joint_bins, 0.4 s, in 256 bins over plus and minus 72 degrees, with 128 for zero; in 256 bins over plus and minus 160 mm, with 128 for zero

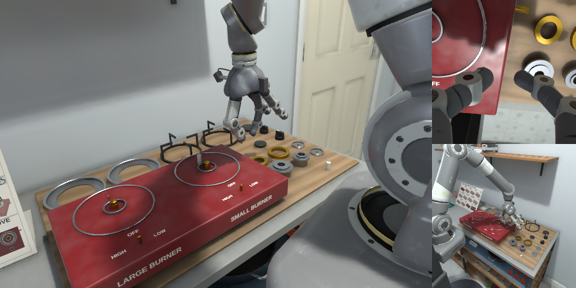R joints 3 24 -29 115 0 51 40, 483 -236 982, 0 -4 -100, -6 -100 4, 24, tips 0 -25 175, 30 124 158, 0 22 178, -30 123 159. Torso joints 780. Base. Camera 46 322 1289, 64 -64 -43, -73 -68 -6

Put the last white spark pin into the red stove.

147 125 129 132 129 124 96 40 128 128 128 128 128 128 128 128 128 128 128 128 128 128 128 128
